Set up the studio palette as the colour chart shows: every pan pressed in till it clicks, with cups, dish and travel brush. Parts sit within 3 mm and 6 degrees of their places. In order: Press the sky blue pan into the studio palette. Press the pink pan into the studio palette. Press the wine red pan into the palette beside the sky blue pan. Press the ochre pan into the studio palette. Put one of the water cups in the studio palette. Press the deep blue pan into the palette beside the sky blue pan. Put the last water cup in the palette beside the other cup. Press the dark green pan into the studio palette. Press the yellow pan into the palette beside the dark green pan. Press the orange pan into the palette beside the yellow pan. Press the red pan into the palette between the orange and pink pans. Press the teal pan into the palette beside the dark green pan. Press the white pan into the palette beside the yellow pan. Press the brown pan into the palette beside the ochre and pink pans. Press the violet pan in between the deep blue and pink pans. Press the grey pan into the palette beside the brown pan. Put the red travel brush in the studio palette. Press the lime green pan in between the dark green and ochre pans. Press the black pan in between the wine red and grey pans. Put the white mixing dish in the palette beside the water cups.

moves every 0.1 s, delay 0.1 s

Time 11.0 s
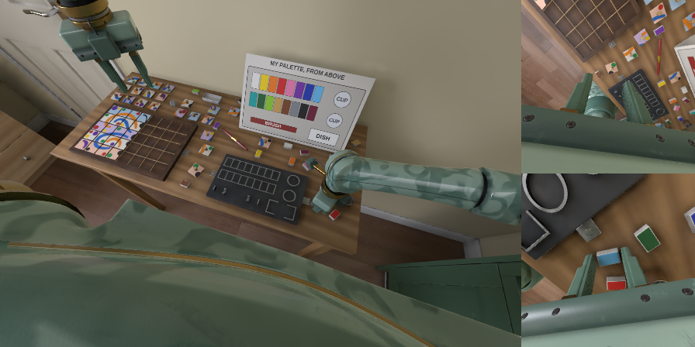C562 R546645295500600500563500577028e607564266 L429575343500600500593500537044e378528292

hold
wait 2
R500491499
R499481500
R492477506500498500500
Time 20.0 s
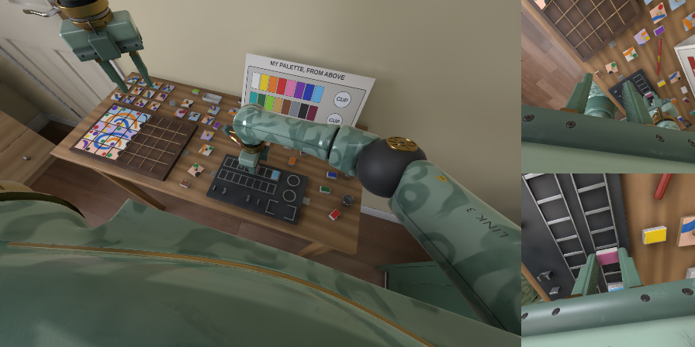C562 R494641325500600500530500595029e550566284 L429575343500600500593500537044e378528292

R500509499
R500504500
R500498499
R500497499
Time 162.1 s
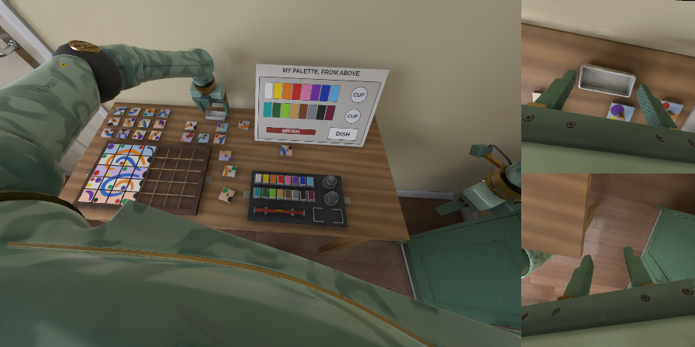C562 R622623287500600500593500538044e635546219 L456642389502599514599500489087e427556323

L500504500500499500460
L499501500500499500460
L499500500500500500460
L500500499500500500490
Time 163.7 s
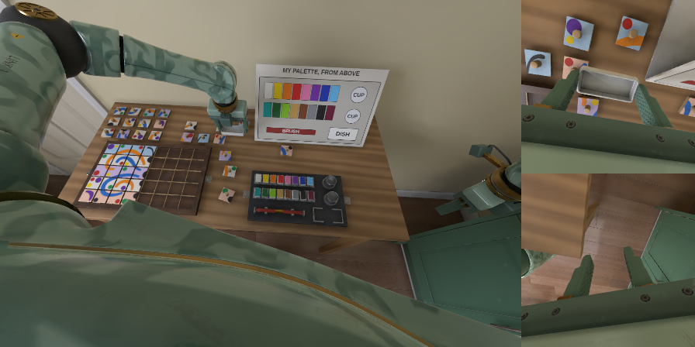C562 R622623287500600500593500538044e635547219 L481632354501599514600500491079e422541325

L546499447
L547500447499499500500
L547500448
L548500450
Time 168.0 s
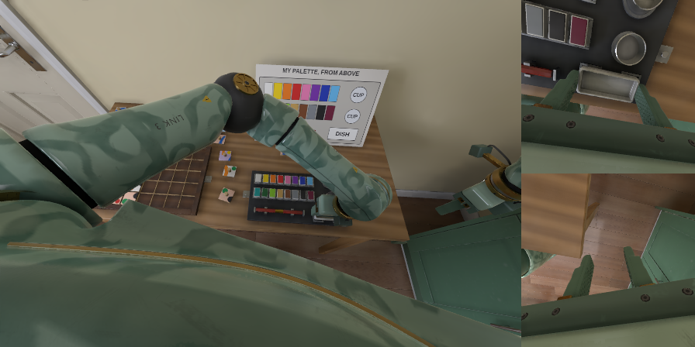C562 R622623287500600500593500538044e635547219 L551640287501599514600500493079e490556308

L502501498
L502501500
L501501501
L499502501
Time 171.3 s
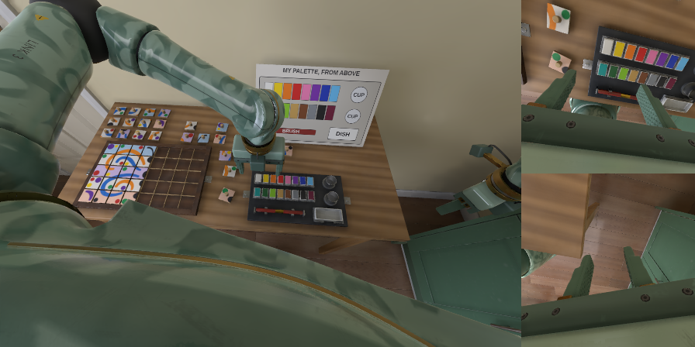C562 R622623287500600500593500538044e635546219 L498616310501600501600499492087e433537327

L486501506
hold
hold
hold
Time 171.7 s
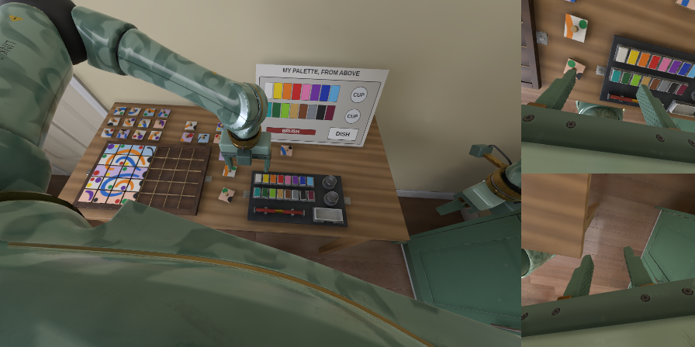C562 R622623287500600500593500538044e635546219 L492616312500600500600500492087e425537326

hold
hold
hold
hold
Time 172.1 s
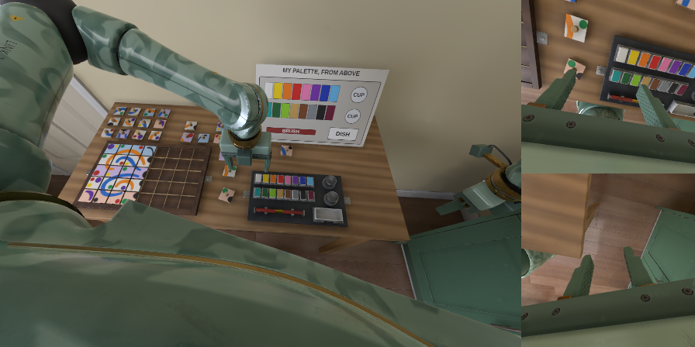C562 R622623287500600500593500538044e635546219 L492616313500600500600500492087e425537326

hold
hold
hold
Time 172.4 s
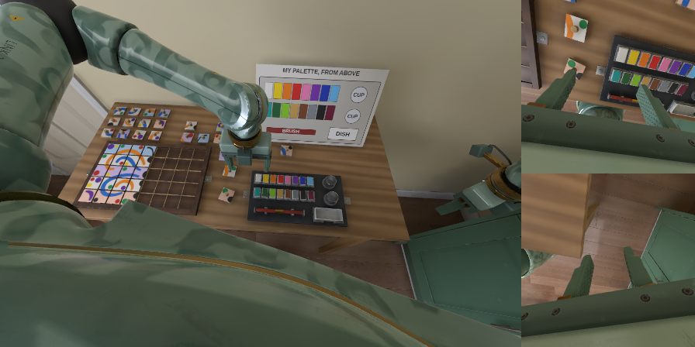C562 R622623287500600500593500538044e635546219 L492616313500600500600500492087e425537326

hold
hold
hold
hold
hold
hold
hold
L499499500
done
